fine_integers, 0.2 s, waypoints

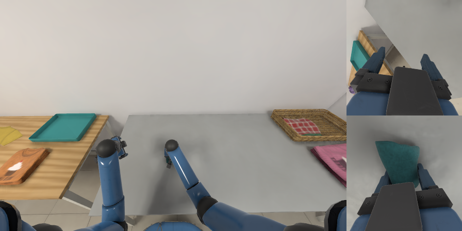R 538 9 823, 26 0 -97, 0 -100 0, 64. L 503 308 995, 55 15 -82, -70 -45 -55, 94. Base. Head 0 42. Camera 114 0 1600, 74 0 -67, 0 -100 0
53758,872,82323,-31131,-65,-4076,6448,50314,30809,99516,-22908,13253,-5838,9400,0,0,0,-15,7326

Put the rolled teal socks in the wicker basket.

53761,871,82314,-31117,-63,-4100,6148,50319,30812,99511,-22909,13254,-5837,9400,6,2,-1,-8,7326
